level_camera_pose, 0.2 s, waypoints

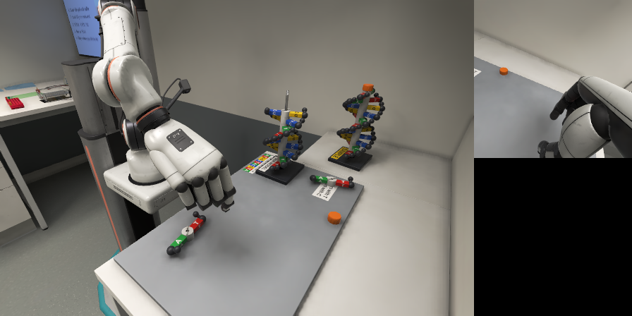R -55 339 433, 16 97 18, 74 1 -67, 29, tips 22 32 176, 22 102 178, 9 61 105, -14 57 93, -30 56 85. Base. Camera 1373, 0 48 88, 100 1 0
R486585358516597518574501433029t500500500i500500500m500500500r500500500l500500500 B500500500

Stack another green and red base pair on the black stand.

R476593353514597519581500442029i500499500l501500499
